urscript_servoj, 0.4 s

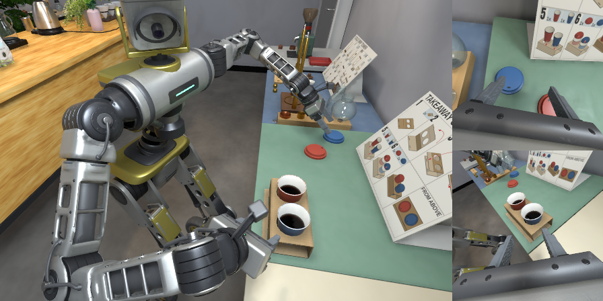R joints 23 41 -8 112 -86 87 -45, 416 -164 166, 12 80 -59, 99 -15 0, 58. L joints 93 98 -115 115 -133 34 48, 433 471 85, 69 9 -72, 13 -99 1, 88. Torso joints 350. Base. Camera 504 -451 612, -40 67 -62, 86 51 0
servoj([0.4034, 0.7196, -0.1357, 1.9469, -1.4947, 1.5267, -0.7935]) # right
rq_move(120) # right
servoj([1.6211, 1.7124, -2.0003, 2.0031, -2.3214, 0.5883, 0.8373]) # left
rq_move(51) # left
set_torso([0.350])
set_base([0.000, 0.000, 0.0000])

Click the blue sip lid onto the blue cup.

servoj([0.4036, 0.7191, -0.1360, 1.9461, -1.4947, 1.5268, -0.7936]) # right
servoj([1.5932, 1.6917, -2.0096, 1.8854, -2.3348, 0.5537, 0.8957]) # left
